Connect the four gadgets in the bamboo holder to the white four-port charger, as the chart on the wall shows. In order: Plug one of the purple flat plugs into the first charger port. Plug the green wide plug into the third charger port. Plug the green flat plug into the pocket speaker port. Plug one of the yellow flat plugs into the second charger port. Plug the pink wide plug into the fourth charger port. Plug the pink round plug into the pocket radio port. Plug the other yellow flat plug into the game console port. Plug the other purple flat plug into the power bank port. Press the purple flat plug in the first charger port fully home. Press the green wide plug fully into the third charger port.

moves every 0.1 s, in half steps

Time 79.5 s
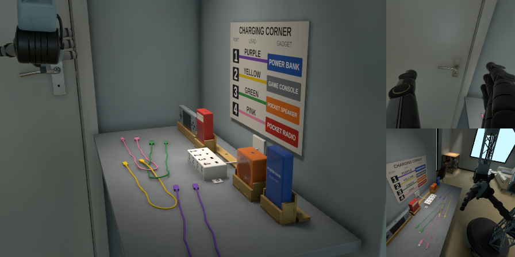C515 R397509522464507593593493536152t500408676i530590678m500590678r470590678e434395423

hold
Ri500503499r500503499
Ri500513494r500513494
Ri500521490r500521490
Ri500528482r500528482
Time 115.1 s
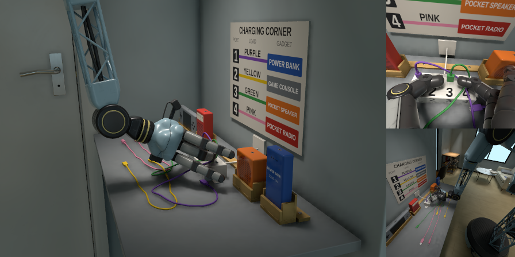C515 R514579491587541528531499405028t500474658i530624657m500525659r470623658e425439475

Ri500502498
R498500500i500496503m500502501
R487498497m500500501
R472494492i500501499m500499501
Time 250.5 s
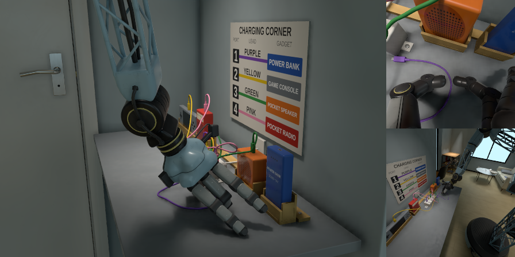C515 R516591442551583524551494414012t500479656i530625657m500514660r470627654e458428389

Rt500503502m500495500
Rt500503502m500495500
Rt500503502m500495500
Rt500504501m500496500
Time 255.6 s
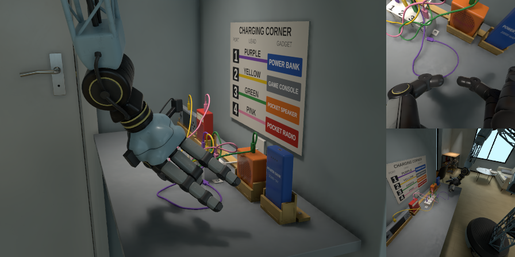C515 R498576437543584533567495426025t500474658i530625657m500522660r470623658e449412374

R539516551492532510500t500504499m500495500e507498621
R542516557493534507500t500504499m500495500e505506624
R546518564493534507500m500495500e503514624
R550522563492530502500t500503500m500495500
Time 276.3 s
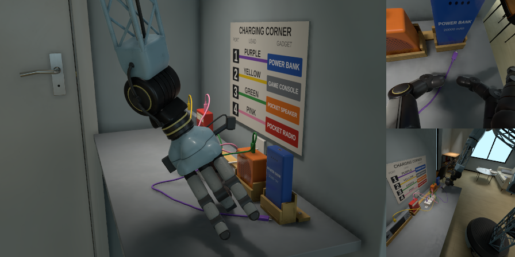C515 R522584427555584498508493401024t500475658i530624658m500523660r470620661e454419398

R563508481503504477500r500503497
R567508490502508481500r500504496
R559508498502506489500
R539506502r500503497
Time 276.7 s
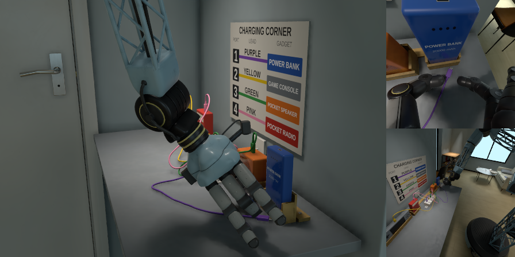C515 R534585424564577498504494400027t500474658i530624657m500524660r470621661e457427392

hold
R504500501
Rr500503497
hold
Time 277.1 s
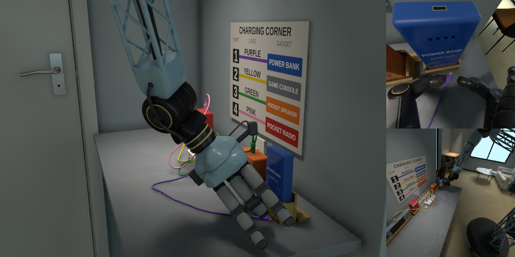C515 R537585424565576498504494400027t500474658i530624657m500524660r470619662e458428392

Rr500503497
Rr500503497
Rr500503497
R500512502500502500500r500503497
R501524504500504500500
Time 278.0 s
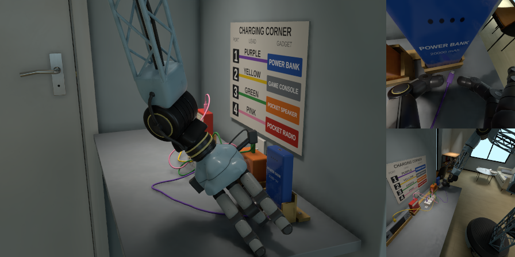C515 R537590425565576496503492400027t500474658i530624657m500524660r470623659e459432395

R500514498t500502500m500498500r500503497
Rt500505500m500495500r500501498
Rt500504501
Rm500495500r500499501
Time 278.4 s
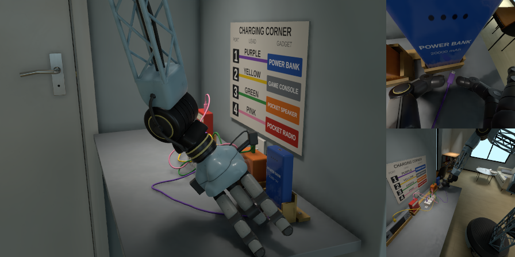C515 R537591425565576496503492400020t500477657i530624657m500520660r470626655e459433395

Rt500503501m500495500
Rm500495500
Rt500503501m500495500
Rt500503501m500495500
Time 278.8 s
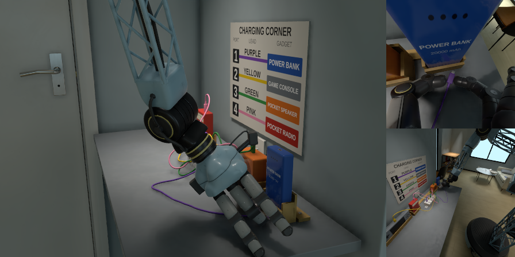C515 R537591426565576496503493400012t500479657i530624657m500515660r470627654e459433395

Rt500504501m500495500
Rt500504500m500495500
Rt500500499m500498499r500497503
Rt500501499i500495504m500495497r500493506
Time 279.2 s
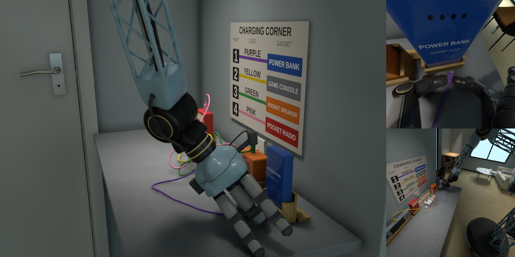C515 R537591425565576496503493400008t500481658i530624657m500513661r470627655e459433395

Ri500493506
Rt500503499i500492506m500494497r500493506
Ri500492506m500495498r500493506
Ri500492506r500493506
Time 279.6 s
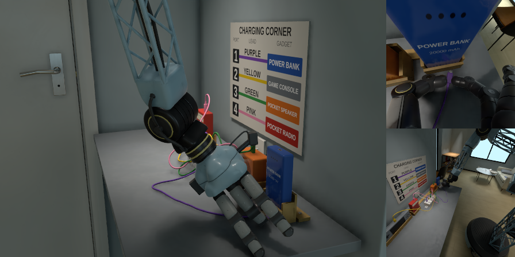C515 R537591425564576495502492400008t500481657i530616663m500511660r470626656e459433395

Ri500492505
Ri500492505
R498506498t500507497i500493505m500490494r500493506
R497500496t500513494m500481488
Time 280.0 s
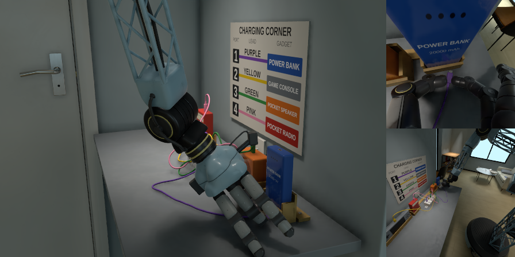C515 R537591425564576495502492400007t500481657i530607669m500511660r470625656e459433395

R493492497t500518490i500494503m500473481r500493506
R489484496i500494503r500493506
R487480497t500519489i500495503m500472480r500492506
R484476493i500494503r500492506
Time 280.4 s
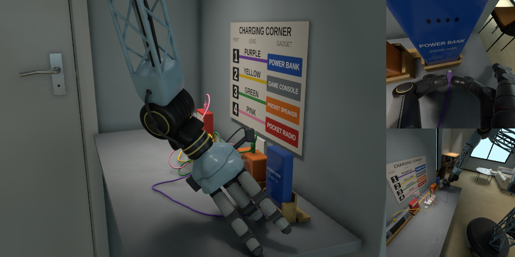C515 R535588424565576496502493400005t500482658i530601673m500511660r470618662e458430393

R487478495t500516490i500493503m500475483r500492506
R491486496t500513492i500493503m500479487r500492505
Rt500509495i500493503m500485491r500492505
Ri500496502r500492505
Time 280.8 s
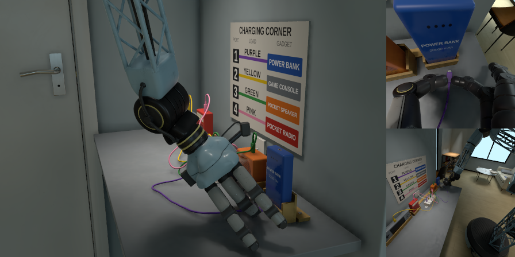C515 R533586424565576497502494400005t500482658i530593677m500511661r470609669e457427392

Ri500499500r500492505
R500496500i500502499r500492505
R500480500r500491504
R500458500
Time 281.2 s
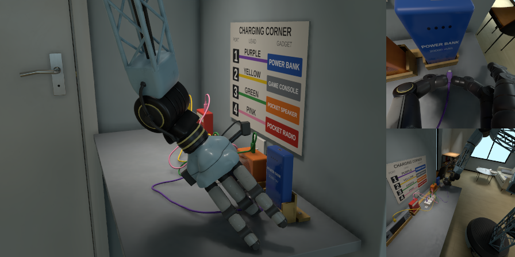C515 R533584424565576497502494400005t500482658i530593677m500511661r470600674e457426392

R500430500500502500500r500495502
R498414500
R500416500492492500500t500510494i500501500m500484490
R498434498484482499500t500512493m500481488
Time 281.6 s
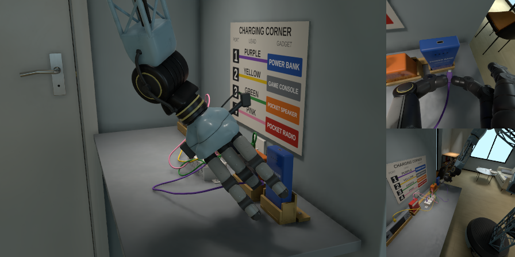C515 R533569424565576496503492400005t500482658i530594677m500511661r470595676e451413393

R499458496477474497500t500510494m500484490r500499501
R499472496475470497500t500512493m500481488
R497478496473470495500t500514491m500479486
R497480495473470495500t500515490m500476484
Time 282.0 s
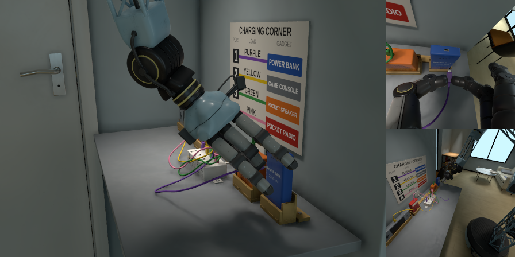C515 R533562423567574497522475406005t500482658i530594677m500511661r470594677e447406398

R497482496473470495500t500517489m500474481
R499484494473470495500t500519488m500471479
R497484496471470496500t500519487
R498484498471472496500
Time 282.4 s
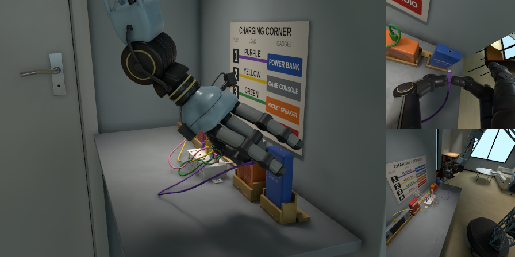C515 R532559422570571497540457419005t500482659i530594677m500511661r470594677e444403403

R498484498473472495500
R497486496473472495500
R495486497473470497500
R496486499471470498500
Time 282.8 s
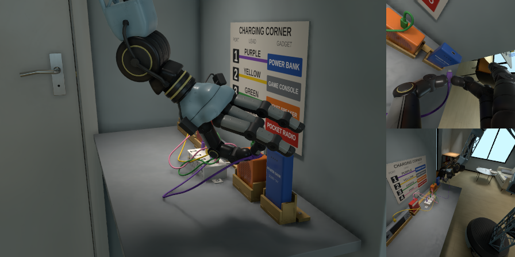C515 R532556422573568498553442439005t500482659i530594677m500511661r470594677e442401408

R496486499471472496500
R496486499473472495500
R496486499473472495500
R496486499473472495500
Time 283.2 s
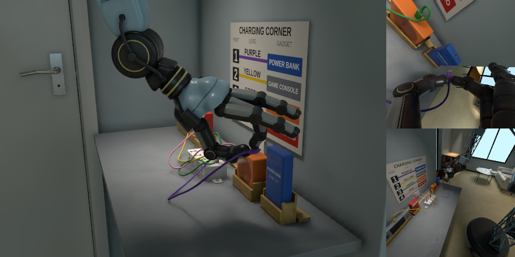C515 R531553422575566500561430463005t500482659i530594677m500511661r470594677e440399413

R494488501471472496500
R494488501471472496500
R494486499471472496500
R494486499473470495500
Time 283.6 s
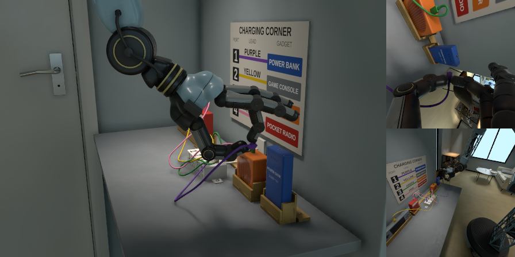C515 R530550422577564502564424491005t500482659i530594677m500511661r470594677e437398418

R494488499473472495500
R494490499471472496500
R492490502471472496500
R492488500471472496500
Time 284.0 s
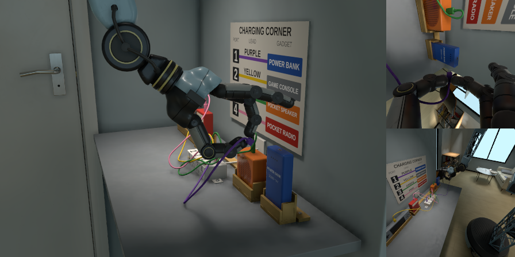C515 R528548422578562505561423519005t500482659i530594677m500511661r470594677e435396422

R492488502473472495500
R494488501471472496500
R492490502471472496500
R490488500471472496500
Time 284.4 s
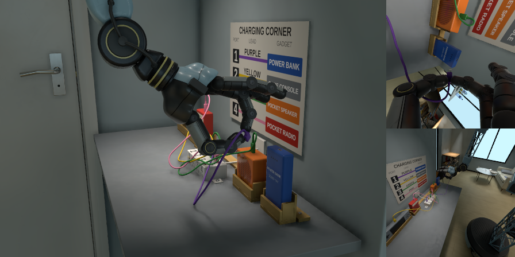C515 R527546423579561508552428546005t500482659i530594677m500511661r470594677e433395426

R490488500473472495500
R490488502473472495500
R490488502471472496500
R492488502470472494500
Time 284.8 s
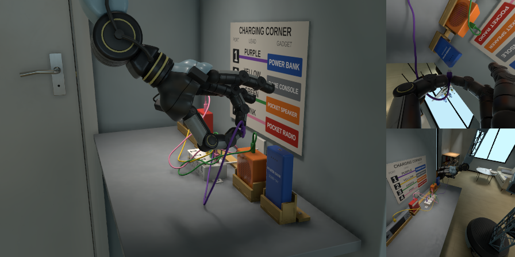C515 R525544423579561511538438568005t500482659i530594677m500511661r470594677e430394430

R494488501472472493500
R498492502472472493500e489504527
R505492505472472493500t500520487m500470477e490506529
R506492509470472494500
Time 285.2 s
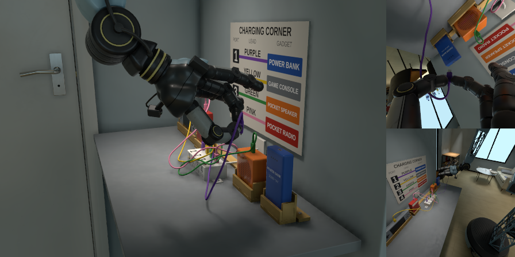C515 R524542424579560515520452585005t500482659i530594677m500511661r470594677e428395435

R510492508470472494500
R511494506472472493500
R516498507472472492500
R516500507472472492500
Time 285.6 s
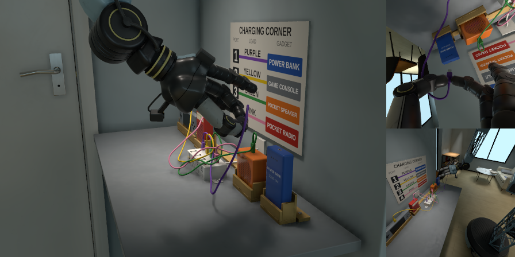C515 R527541425578560519500470595005t500483659i530594677m500511661r470594677e427397440

R516502507472472492500
R517500505472472493500
R520502506470474494500
R524506507472474493500
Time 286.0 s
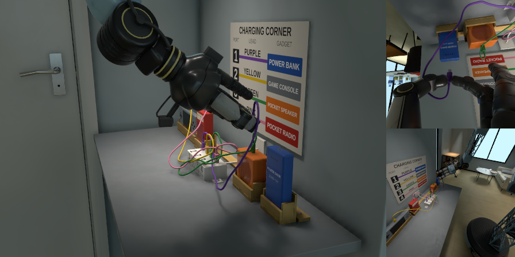C515 R530541426577560522480490597005t500483659i530594677m500511661r470594677e427400444

R540510514478480494500
R557514517489488494500
R559516518495496497500
R548514517
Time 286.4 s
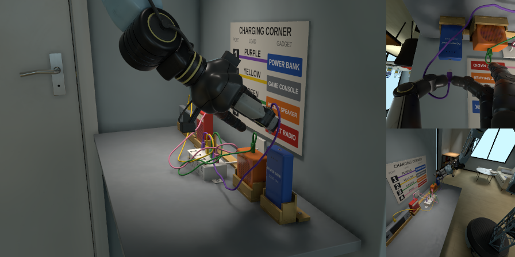C515 R540544430577560523470501595005t500483659i530594677m500511661r470594677e430407447

R529506510
hold
Rt500518489i500499500m500473481r500499500
R498500498t500515492i500496501m500478486r500496501
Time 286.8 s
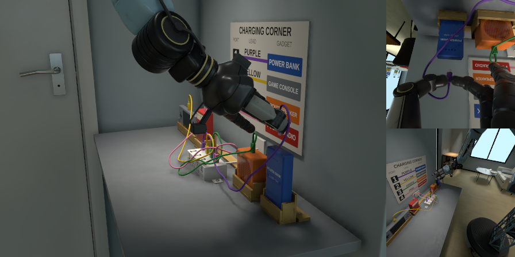C515 R544545431577560523470501595005t500483659i530594677m500511661r470594677e432409447

Rt500511494i500495502m500483490
Ri500498501r500499500
Ri500501500r500502500
R500502500
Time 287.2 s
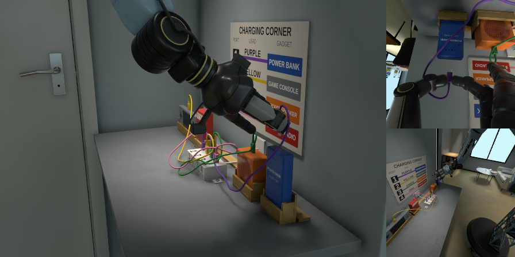C515 R543545431577560523470501595005t500483659i530591678m500511662r470592677e432409447

R502510500i500503499r500502499
R502516498498498500500
R504518497
R502516498
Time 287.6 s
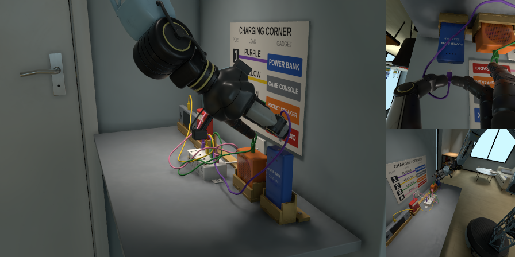C515 R544548431577560523470502595005t500483659i530593677m500511662r470593677e433411447

R502518500
R500516500
R500514498
R500508498
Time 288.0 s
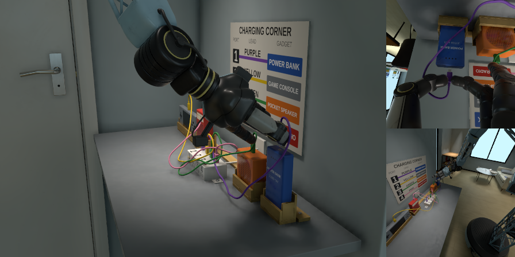C515 R544551430577560523469502595005t500483659i530593677m500511662r470593677e434414448

hold
R500500500
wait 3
R500502498
R498504498502500502500
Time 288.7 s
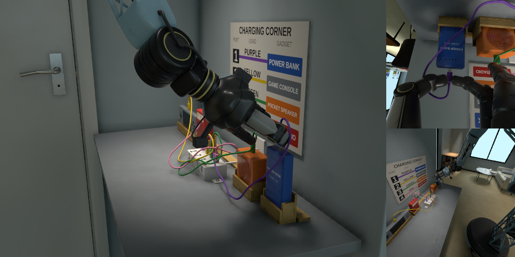C515 R544551430577560523470502595005t500483659i530593677m500511662r470593677e434414448

R498506498
R500506500
R500506500
R500506500t500513492i500501499m500480487r500501500
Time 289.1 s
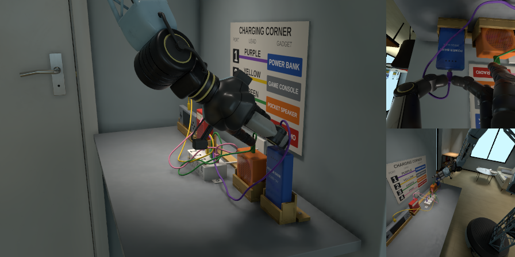C515 R544552430576560524470501595005t500483659i530593677m500511662r470593677e435415447

R498508500t500514491m500477485
Rt500516490m500475483
R500510500t500518488m500472480
R500512500500500500500t500519487m500470478
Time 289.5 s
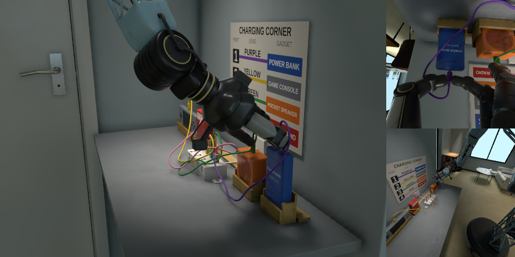C515 R544553430576560524470501595005t500483659i530594676m500511661r470594676e435415447

Rt500520487m500469477
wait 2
R500510500
R500512500
R498516500
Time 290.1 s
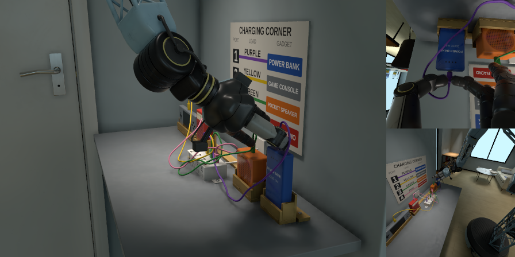C515 R544553430577559524470501595005t500483659i530594676m500511661r470594676e436416448

hold
R500518500
R500514500
hold
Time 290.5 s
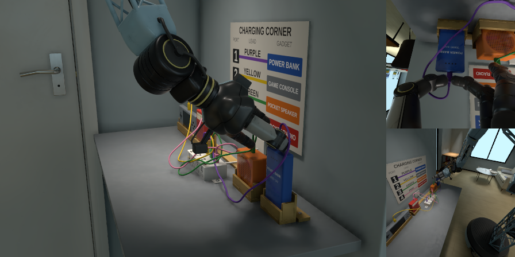C515 R544554430577559524470501595005t500483659i530594676m500511661r470594676e436417448

hold
hold
R500508500t500518488i500503499m500472480r500503499
R500502500t500513492i500514493m500482488r500515492
R500500500t500503497i500519489m500499496r500521488
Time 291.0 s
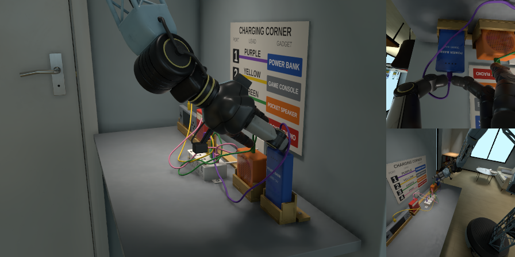C515 R544554430577560524470501595005t500483659i530602673m500511661r470602673e436416448

Rt500496499i500521487m500508498r500521487
Rt500492500i500518487m500512499r500517488
Rt500491500i500512490m500512500r500512491
Rt500495500i500508494m500506501
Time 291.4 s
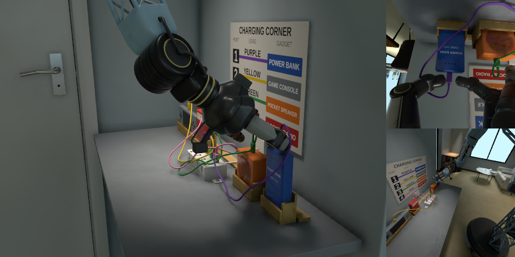C515 R544554430576560524470501595022t500477658i530622659m500522660r470623659e436416448

Rt500498499m500501500
hold
R498498498
R487496495m500499500
R471492490
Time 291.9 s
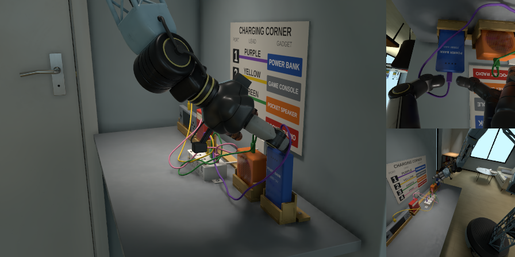C515 R543554430576560524470501595022t500476657i530625657m500522660r470623658e435416448

R450484484
R434478479
R421478475t500501500e473466510
R415482473
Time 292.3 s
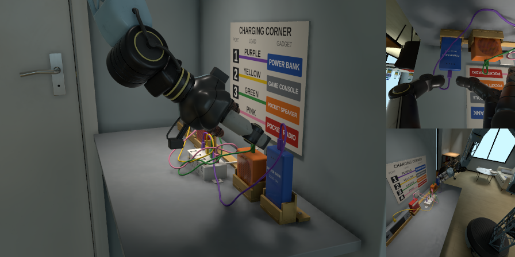C515 R531550426576560524470501595022t500476657i530625657m500521660r470623658e431410449

R417484472
R423486473
R439488480
R456492487
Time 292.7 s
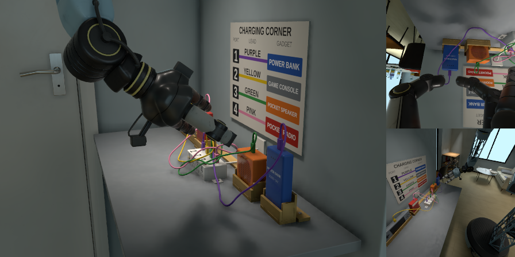C515 R515547421576560524470501595021t500477657i530625657m500521660r470623658e427404449

R478496494
hold
hold
R500500500
hold
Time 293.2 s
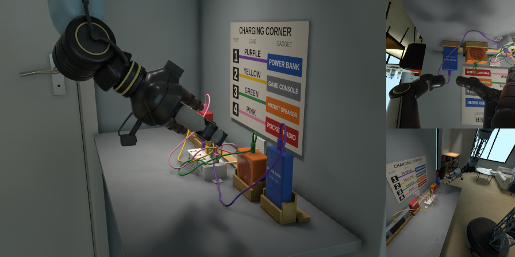C515 R513547421576560524470501595021t500477657i530625657m500521660r470623658e427404449

hold
Rt500498504m500503503
Rt500484514m500517513
Rt500460522m500542521
Rt500442517m500557516
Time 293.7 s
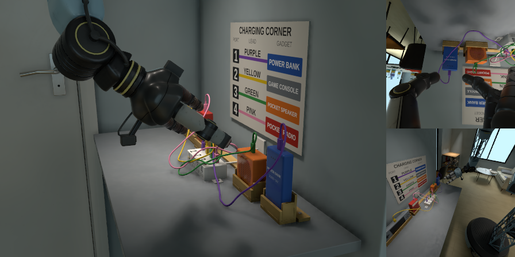C515 R513547421576560524470501595069t500455675i530625657m500547678r470623658e426403449

Rt500446507m500552506
Rt500464498m500533497
Rt500481496
Rt500492497
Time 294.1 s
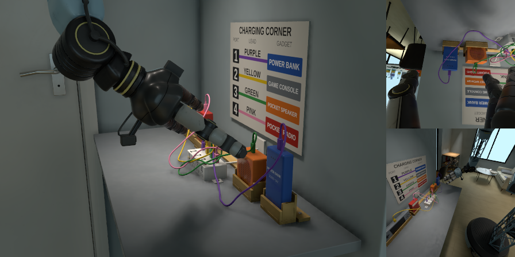C515 R513547421576560524470501595152t500409677i530625657m500590678r470623658e426403449

hold
R496496509496500501500t500502499m500496500
R491488526493500504500t500506499m500492500
R485480546483498506500t500509499m500490500
